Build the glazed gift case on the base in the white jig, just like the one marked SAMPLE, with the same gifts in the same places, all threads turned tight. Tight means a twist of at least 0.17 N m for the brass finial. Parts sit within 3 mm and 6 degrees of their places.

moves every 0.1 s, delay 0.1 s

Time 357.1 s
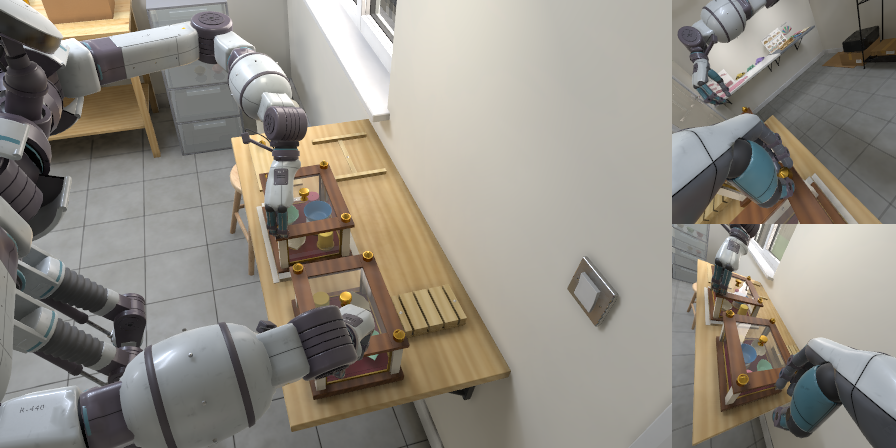C544 R503706377500600500550500586027t521534653i534582654m508581654e388650313 L464723481501600500505500600014t522459653i534424654m509425654e410659604

L500500498500528501500
L499499498501518500500
hold
hold
hold
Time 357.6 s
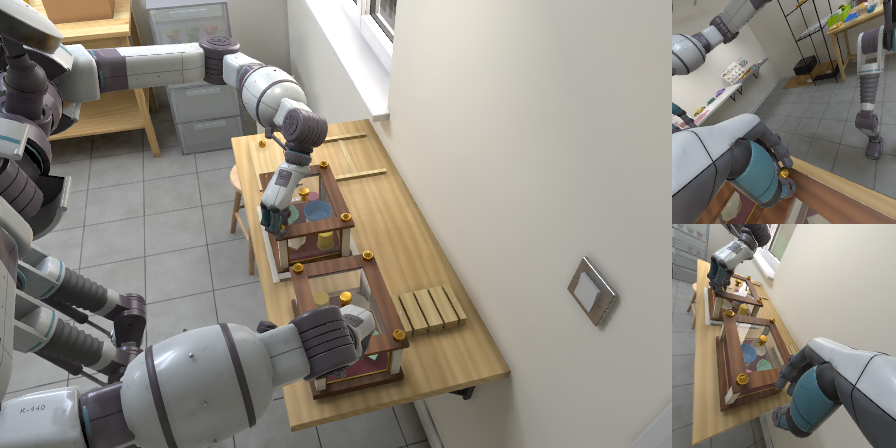C544 R503706377500600500550500586027t521534653i534582654m508581654e388650313 L465724481501600499539500592014t523460653i533425654m509426654e415672595

hold
Lt498486496m500504498
hold
hold
Lt499491498i500503499m500502499
Lt500498500i500501500m500501500
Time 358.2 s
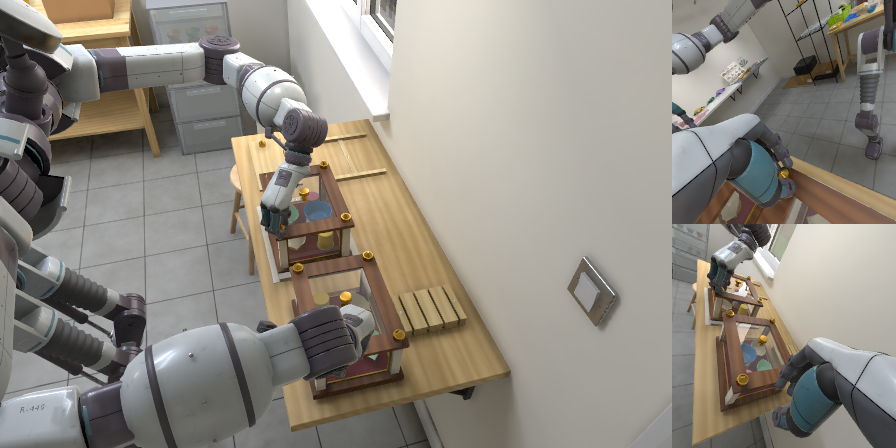C544 R503706377500600500550500586027t521534653i534582654m508581654e388650313 L464724481501600500539500592014t522460653i533425654m509425654e415672595

Lt501500500i500499500m500499500
L500500499t500500499
Lt500500499i500498500m500499500
Li500498500m500498500
Lt500502500i500496500m500496500
Lt500504500i500495500m500495500
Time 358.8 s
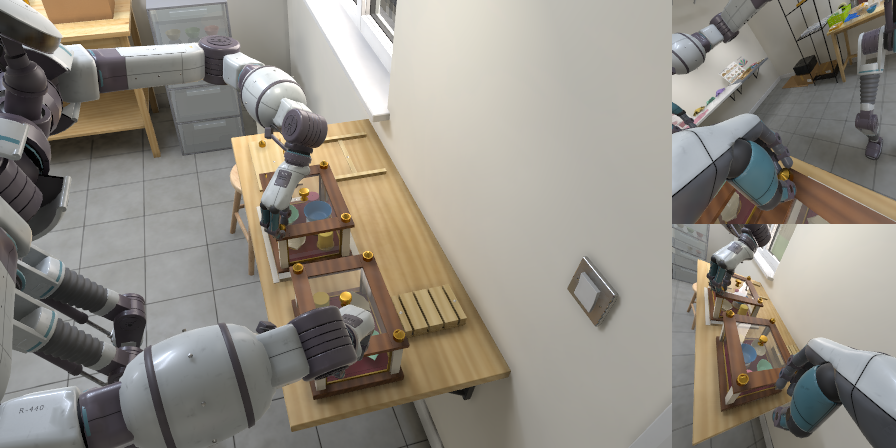C544 R503706376500600500550499586027t521534653i534582654m508581654e388650313 L464723481501600500539500592020t522464654i534423654m509424654e415672595

Lt499504499m500495500
Lt499502500m500497501
Lt499500500i500499500
hold
Lt500499500
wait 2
L500488500t500502500i500497500m500497500
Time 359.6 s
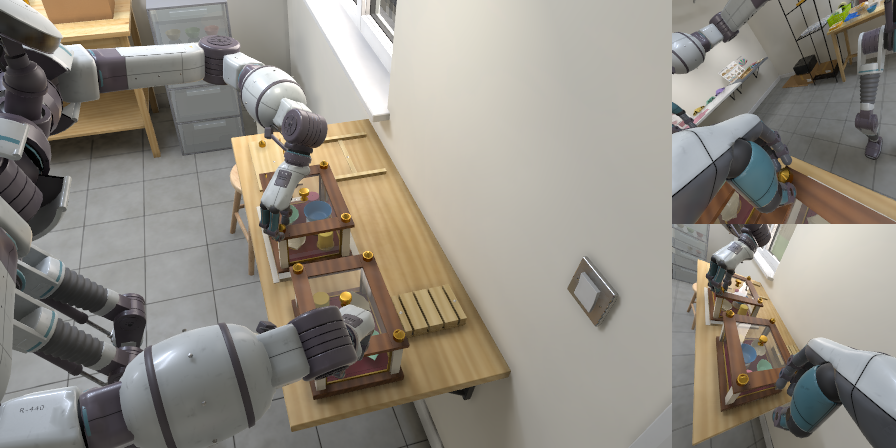C544 R503706376500600500550499586027t521534653i534582654m508581654e388650313 L464723481501600500539500592028t521467653i534418654m509418655e415672595

L500475502t500504500i500496500m500496500
L498468513500497500500i500496500e494481513
L494470525500493500500
L491480539500490500500
L489493549500488501500e464495541
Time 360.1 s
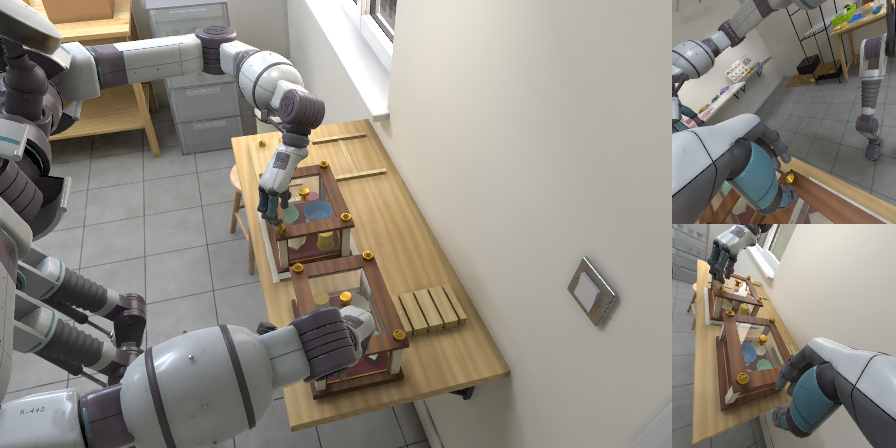C544 R503707376500600501550499586027t521534653i534582654m508581654e388650313 L463712486501600500534499594036t521470653i534414654m509414655e412665600

L489502553500487501500e458498543
L489504552500486501500e456499541
L488508551500485501500e454501538
L489509551500485500500e452501535
L489510551500485500500e451500532
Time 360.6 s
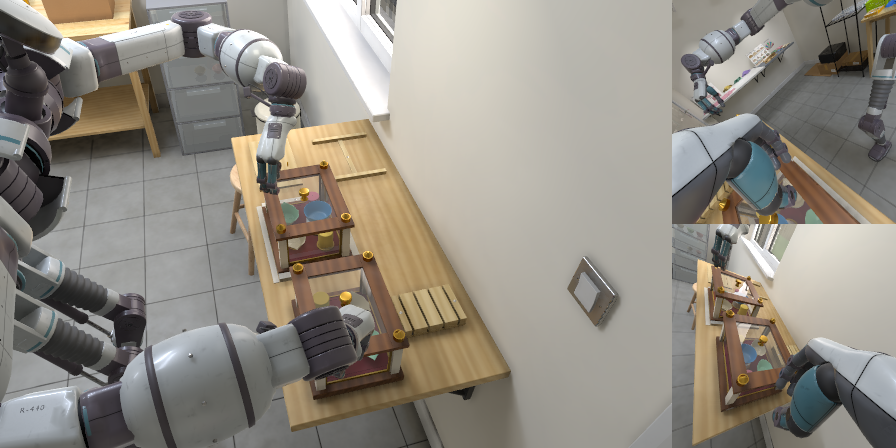C544 R503707376500600501550499586027t521534653i534582654m508581654e388651313 L458712513501600500510500600036t521470653i534414654m509414655e390664622

L488511551500485500500e450500529
L489512551500484500500e449499526
R500500502500499500500 L490513551500484500500e450498522
R495502512499493500500 L489514550500484501500e450497520
R491503524499486500500 L489514550500483500500
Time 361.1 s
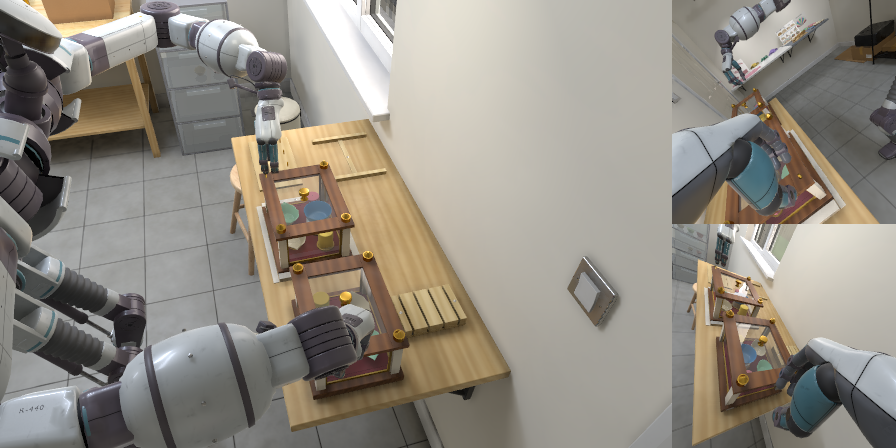C544 R503706377500600501550499587027t521534653i534582654m508581654e388650313 L452718541501600500480500598036t521470653i534414654m509414655e363664638

R487503536500479501500e518494507 L489515550500483500500
R484503542500473501500e525491510 L489515550500484500500
R484504544500470501500e529490514 L489515551500484500500
R485505542500470501500e531491516 L489517550500484500500
R486503540500470501500 L490516549501484500500
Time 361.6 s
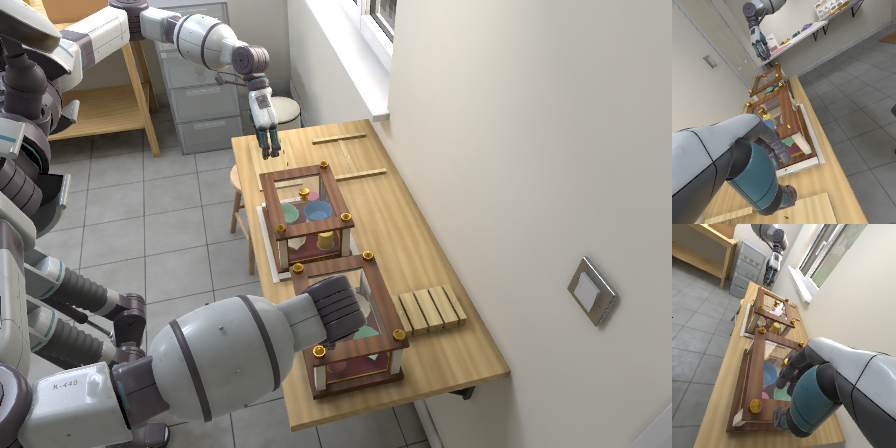C544 R496708395501600500511500599027t521534653i534582654m508581654e398647317 L446726568500600500451500587036t521470653i534414654m509414655e337662645

R486503539500470501500 L489517549501484500500
R486503538500470501500 L489517550500484500500
R486503537500470501500e534492524 L489517550500485500500
R487503537500470501500e535491527 L489518549501486500500
R487503536500470501500e535493529 L490519549501487500500
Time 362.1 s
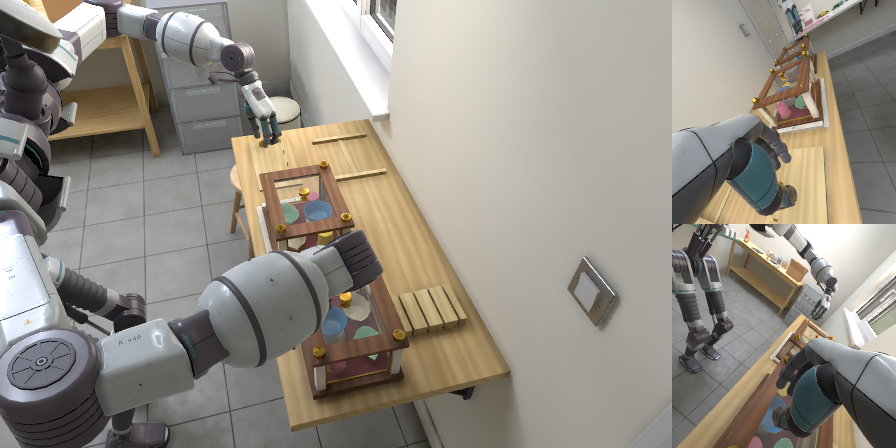C544 R488710416501600500457500590027t521534653i534582654m508581654e415643328 L440735595500600499428500569036t521470653i534414654m509414655e318660647

R487503536500470501500e535496531 L490520547501488499500
R487503536500470501500e534495533 L491520544501489499500
R487503536499470501500e534495536 L492519534500491500500
R487502536499470500500e533495538 L495514523500494500500
R486505536500470501500e530497537 L497510512501497500500
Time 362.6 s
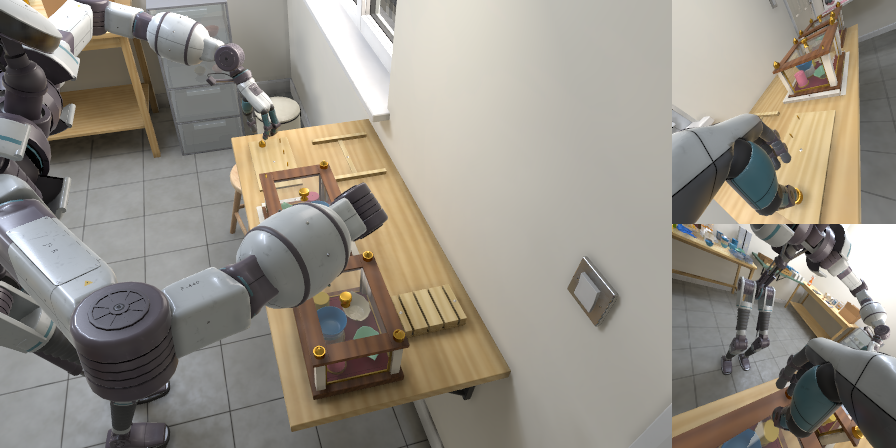C544 R481711435501600501415500553027t521534653i534582654m508581654e433640344 L436745618500600500415501553036t521470653i534414654m509414655e308658646

R486504536500470501500e529498539
R487502537500470500500e528496542
R486503538499470500500e527495545
R485503540499471500500e526496548
R484503542500471500500e524499549
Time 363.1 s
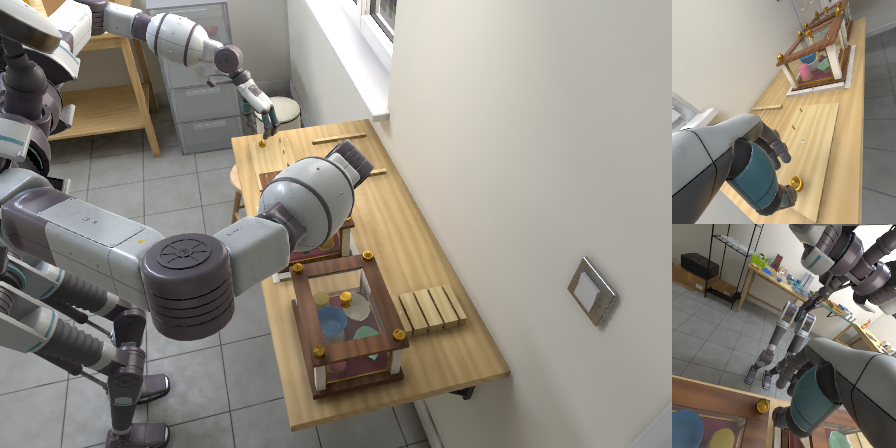C544 R474713455500600501400500499027t521534653i534582654m508581654e449638365 L435747621500600501414500550036t521470653i534414654m509414655e307658646

R484503544500471500500e522500551
R484503543500472500500e519498551
R486504536500478500500e514498543
R489503526500485500500
R494501514500493500500
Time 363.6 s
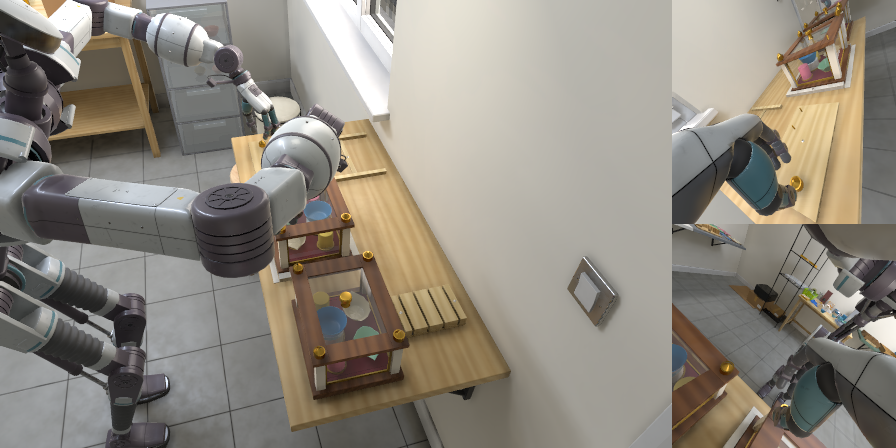C544 R466715477499600500413500451027t521534653i534582654m508581654e460638391 L435747622500600501414500550036t521470653i534414654m509414655e307659646

R498500504500498500500
hold
hold
hold
hold
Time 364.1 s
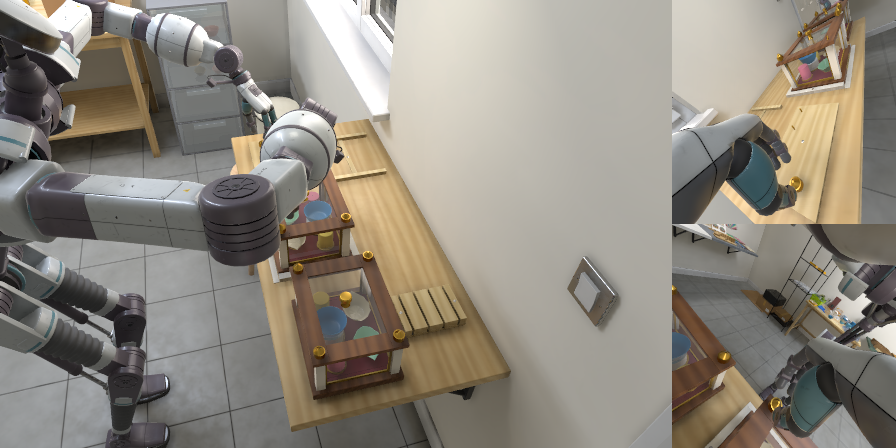C544 R464715480500600500416500445027t521534653i534582654m508581654e461638395 L435747621500600501414500550036t521470653i534414654m509414655e307659646

hold
hold
L499507500
L499515500
L499519501
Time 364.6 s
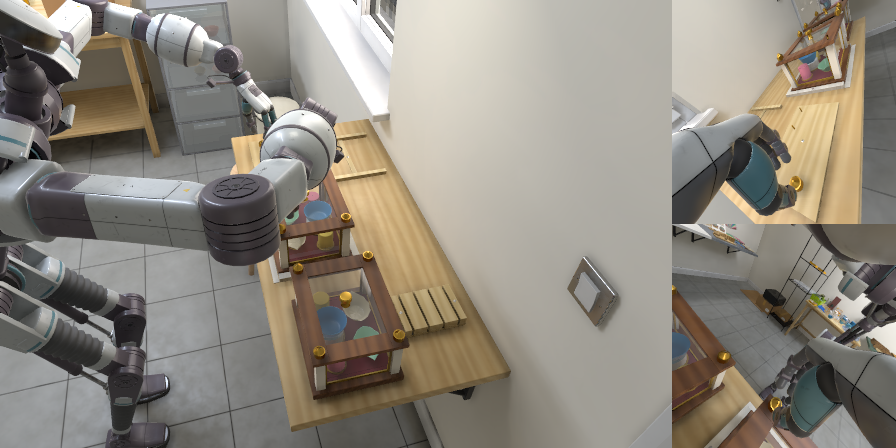C544 R464715480500600500416500445027t521534653i534582654m508581654e461638395 L435748621500600501414500550036t521470653i534414654m509414655e307659646

L500519501
L500518501
L500515500
L500508499
hold
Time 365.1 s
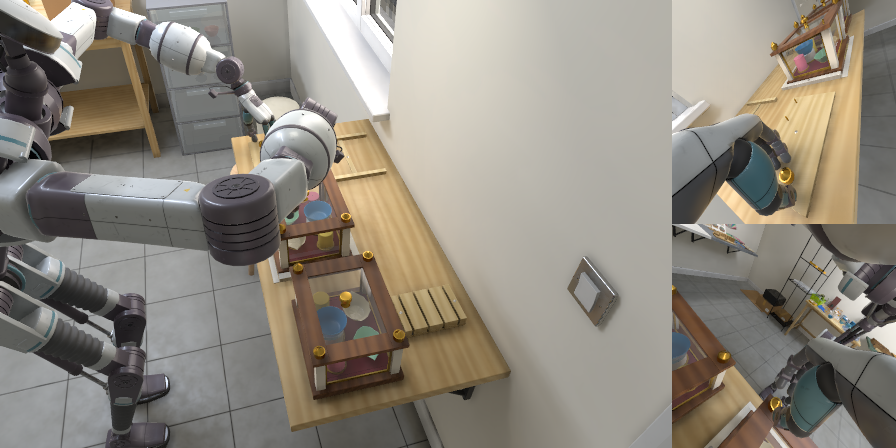C544 R464715480500600500416500445027t521534653i534582654m508581654e461638395 L435758622500600500414500550036t521470653i534414654m509414655e310661646

hold
hold
Lt500495500i500503500m500504500
Lt500494500i500504500m500505500
Lt500494500i500504500m500505500
Lt500495500i500504500m500506500
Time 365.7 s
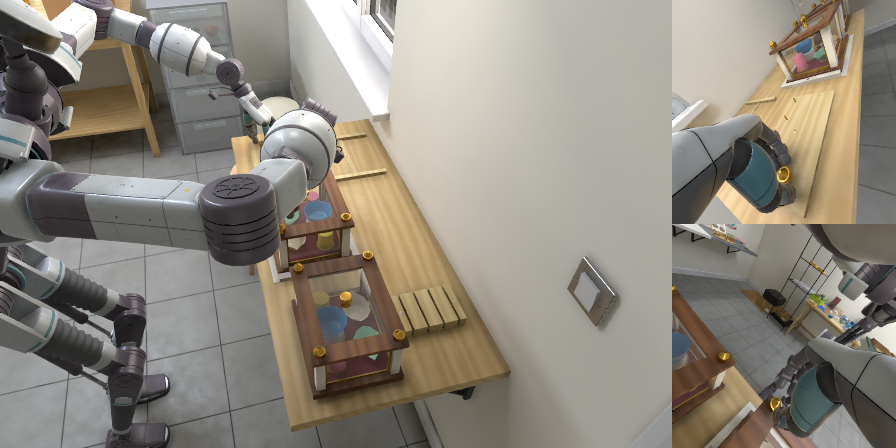C544 R464715480500600500416500445027t521534653i534582654m508581654e461638395 L435759621500600501414500550028t521466653i534417654m509418655e310662646

Lt500496500i500504500m500505500
Lt500496500i500504500m500506500
Lt500496500i500504500m500506500
Lt500500499i500504500m500500499
Li500504500
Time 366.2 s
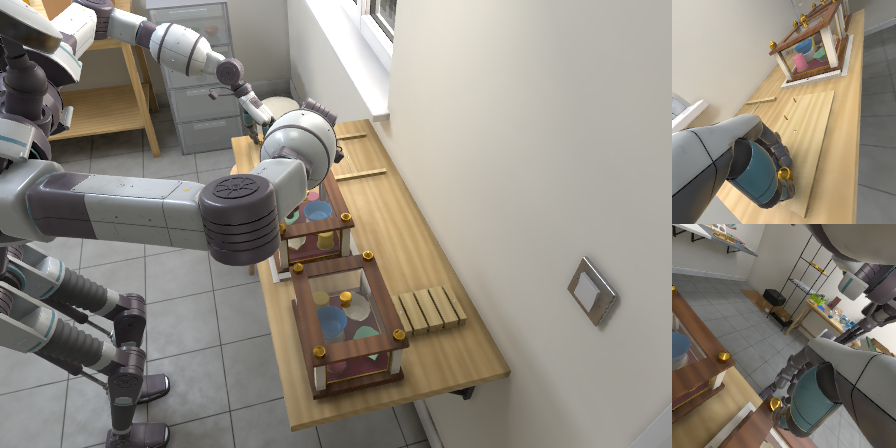C544 R464715480500600500416500445027t521534653i534582654m508581654e461638395 L435758621500600501414500550018t522462654i534423654m509424656e310662646

Lt500501499i500504500
Lt500499500i500499500m500501500
Lt500494499i500500499m500503499
Lt500493499i499500499m500504499
Lt500495499m500503499
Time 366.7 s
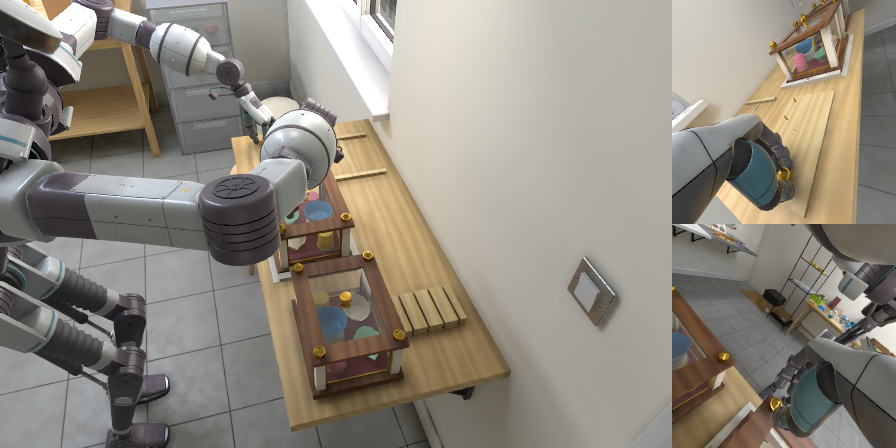C544 R464715480500600500416500445027t521534653i534582654m508581654e461638395 L435759621500600501414500550018t522462653i534424654m509423654e310662646

R500503500 L501495499500499500500
R500508500 L501485497500498500500t500496499i500502500
R500512500 L502477487500494500500t500494499i500503500m500504499
R500513499500499499500 L505474472500488500500
R500512499e501504503 L507474463500484500500t500493498
